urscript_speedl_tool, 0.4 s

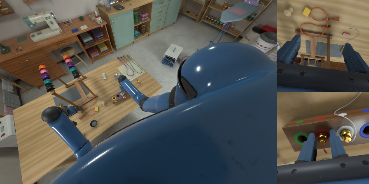R -131 865 470, 1 100 3, -85 3 -53, 31. L -459 653 178, -20 94 28, -81 0 -58, 94. Camera 937, 0 88 47, 100 0 0

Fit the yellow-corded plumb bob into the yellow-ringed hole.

speedl(in_tool([-0.001, -0.001, -0.045, 0.00, 0.00, 0.00]), a=5) # right
rq_move(170) # right
speedl(in_tool([0.000, 0.000, 0.000, 0.00, 0.00, 0.00]), a=5) # left
rq_move(0) # left
